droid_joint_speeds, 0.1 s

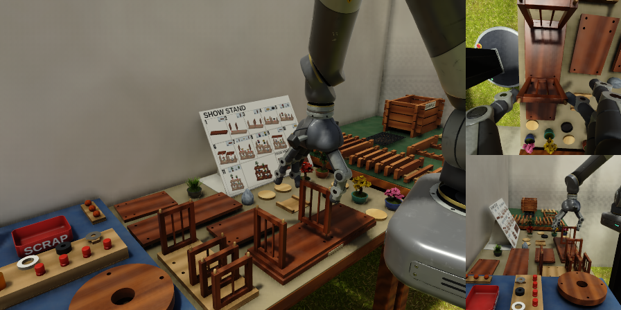R joints -63 34 -86 140 33 57 -61, 381 -74 159, 0 0 -100, 98 -22 0, 85, tips 0 -58 176, 30 95 177, 0 51 178, -30 94 176. Torso joints 733. Base. Camera 61 625 524, 60 -72 -35, -78 -63 -3

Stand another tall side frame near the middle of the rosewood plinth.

[0.06, 0.00, 0.13, 0.08, 0.25, -0.22, -0.06, 0.54, 0.000, 0.000, 0.000, 0.000, 0.000, 0.000, 0.000, 0.000, 0.000, 0.000, 0.000, 0.000, 0.000, 0.000, 0.000, 0.00]
